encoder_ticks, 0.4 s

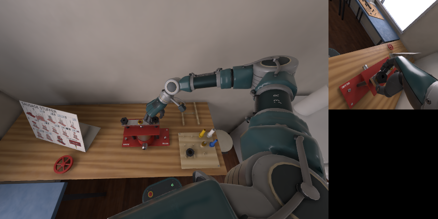R joints 84 53 -110 107 113 -42 -63, 433 -88 277, 4 2 -100, -15 99 1, 46, tips 15 16 124, 24 77 125, 7 78 125, -10 40 66, -21 39 59. Torso joints 898. Base. Camera 121 -29 838, 53 -18 -83, -33 -94 0
3005,2650,794,3267,3338,1572,1326,46,15,16,124,24,77,125,7,78,125,-10,40,66,-21,39,59,898,0,0,2048

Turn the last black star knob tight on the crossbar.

2977,2499,853,3086,3442,1201,838,46,15,16,124,24,76,125,7,78,125,-10,41,66,-21,39,60,900,0,0,2048
